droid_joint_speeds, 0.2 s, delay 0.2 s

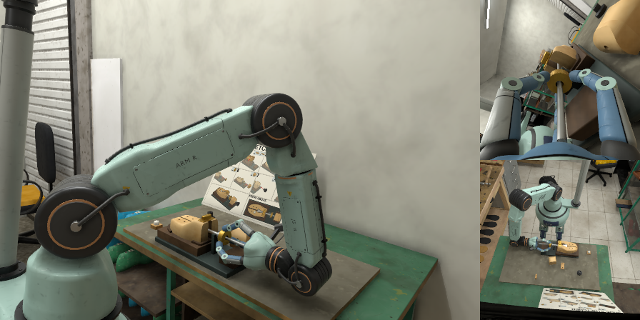R joints 30 52 109 61 98 10, 364 16 81, 1 100 -2, -1 -2 -100, 34, tips 0 -26 146, 23 12 146, -20 11 146. Torso joints 283. Base. Camera -269 -555 465, 75 64 -20, 66 -75 5

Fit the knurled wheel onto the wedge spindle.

[0.00, 0.00, 0.00, 0.00, 0.00, 0.00, 0.71, 0.000, 0.000, 0.000, 0.000, 0.000, 0.000, 0.000, 0.000, 0.000, 0.000, 0.000, 0.000, 0.00]
